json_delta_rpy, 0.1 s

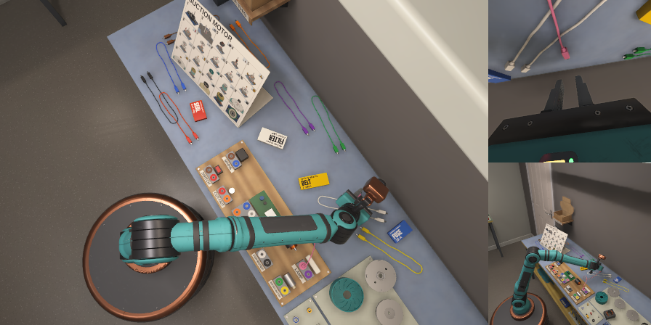R 696 -617 71, 76 -17 -63, 23 97 0, 24. Base. Camera 328 -370 1268, 18 14 -97, 57 -82 -1

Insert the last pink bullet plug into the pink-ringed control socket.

{"arm": {"position": {"x": 0.2, "y": 0.6, "z": -10.7}, "rotation": {"roll": 0.0, "pitch": 0.0, "yaw": 0.5}}}
